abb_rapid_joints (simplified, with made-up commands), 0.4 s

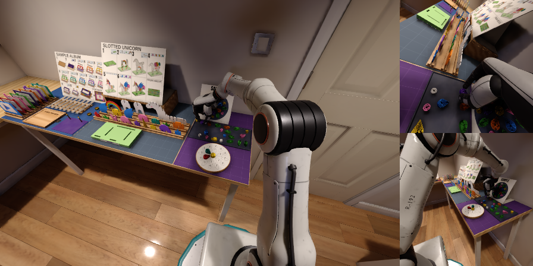R joints -19 30 81 23 59 -88, 664 329 43, 0 1 -100, 33 94 1, 7, tips 21 46 177, 23 85 179, 10 63 96, -14 59 85, -30 57 77. Torso joints 324. Camera 20 178 611, 68 17 -71, 25 -97 0
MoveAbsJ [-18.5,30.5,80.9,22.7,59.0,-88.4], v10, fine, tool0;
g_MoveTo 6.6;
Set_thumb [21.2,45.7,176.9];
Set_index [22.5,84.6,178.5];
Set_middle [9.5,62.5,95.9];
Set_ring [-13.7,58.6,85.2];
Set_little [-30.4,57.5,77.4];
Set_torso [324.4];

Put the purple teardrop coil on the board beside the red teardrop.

MoveAbsJ [-17.7,23.1,88.5,22.7,62.6,-94.7], v150, fine, tool0;
g_MoveTo 0.0;
Set_thumb [22.3,51.0,175.7];
Set_index [23.1,80.1,177.4];
Set_middle [9.5,62.7,95.7];
Set_ring [-14.0,58.2,85.4];
Set_little [-30.0,57.5,77.4];
